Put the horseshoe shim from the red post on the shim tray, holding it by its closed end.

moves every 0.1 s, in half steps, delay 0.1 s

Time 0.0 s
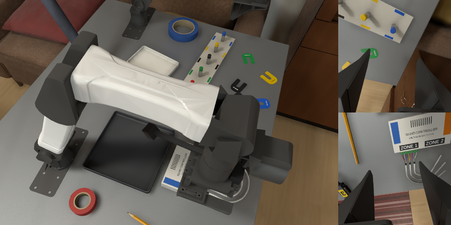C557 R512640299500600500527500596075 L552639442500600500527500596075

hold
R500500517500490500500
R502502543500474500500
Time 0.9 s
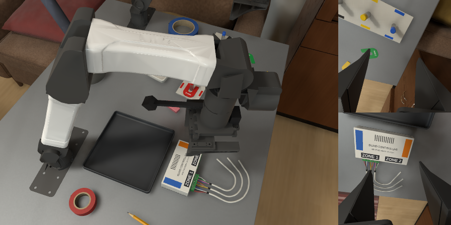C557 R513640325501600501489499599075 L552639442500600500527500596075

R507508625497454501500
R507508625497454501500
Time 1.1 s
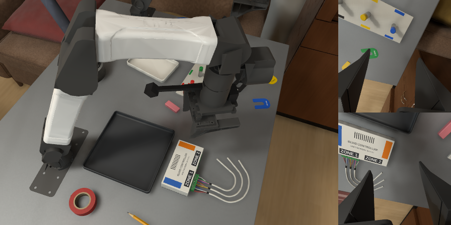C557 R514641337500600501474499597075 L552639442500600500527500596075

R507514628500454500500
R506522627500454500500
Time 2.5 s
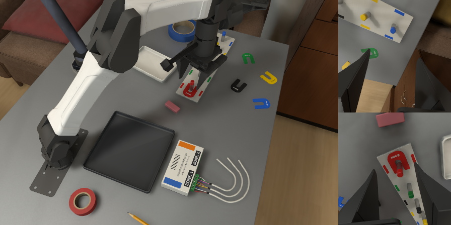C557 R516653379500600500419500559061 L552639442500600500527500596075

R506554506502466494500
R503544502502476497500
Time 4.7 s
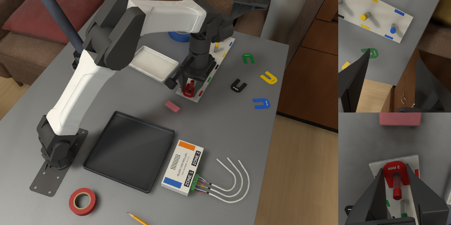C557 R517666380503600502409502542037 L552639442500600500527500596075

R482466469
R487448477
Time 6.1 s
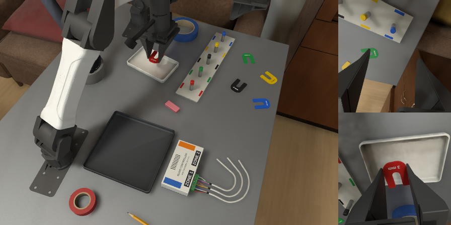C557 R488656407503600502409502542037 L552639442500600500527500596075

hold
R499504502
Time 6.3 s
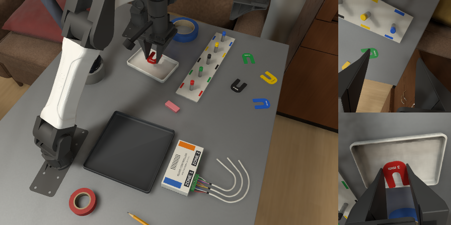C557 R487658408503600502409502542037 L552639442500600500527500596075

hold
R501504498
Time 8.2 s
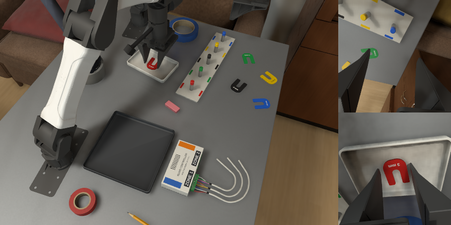C557 R486663409501600502409500542059 L552639442500600500527500596075

R501408503506500499500
R499414502508500496500
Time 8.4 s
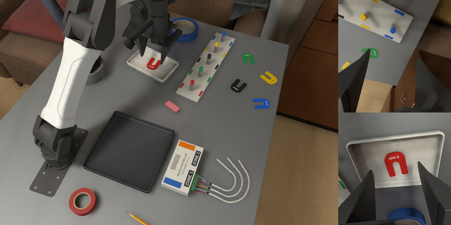C557 R487656410501600503409500542075 L552639442500600500527500596075

R500442500
R498472499
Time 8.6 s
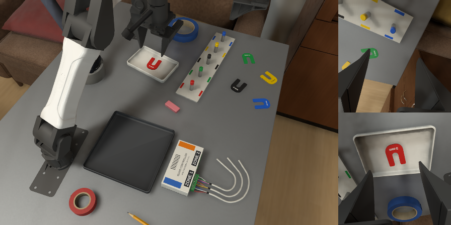C557 R487648410502600505409500542075 L552639442500600500527500596075

R497490501
hold
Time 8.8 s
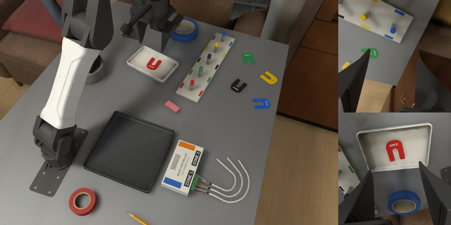C557 R487645410503600506409500542075 L552639442500600500527500596075

hold
hold
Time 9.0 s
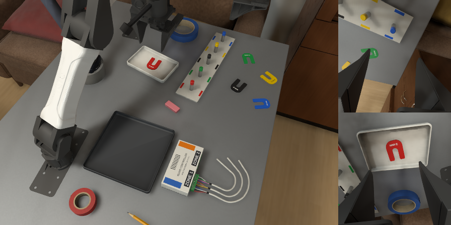C557 R487645410503600506409500542075 L552639442500600500527500596075

hold
hold
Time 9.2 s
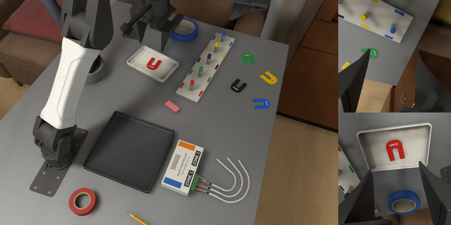C557 R487645410503600506409500542075 L552639442500600500527500596075

hold
hold
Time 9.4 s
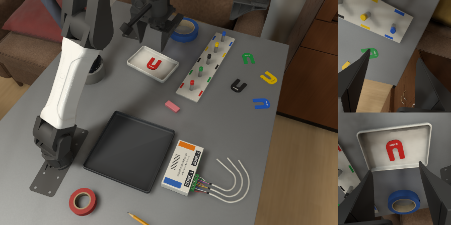C557 R487645410503600506409500542075 L552639442500600500527500596075

hold
hold
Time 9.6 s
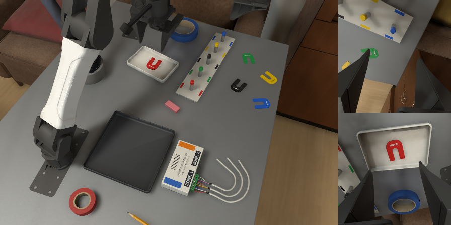C557 R487645410503600506409500542075 L552639442500600500527500596075

hold
hold
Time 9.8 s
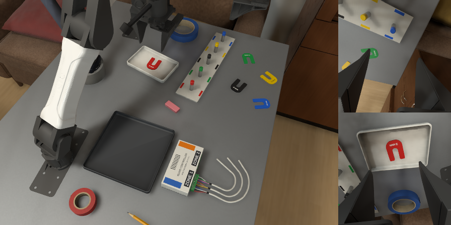C557 R487645410503600506409500542075 L552639442500600500527500596075

done
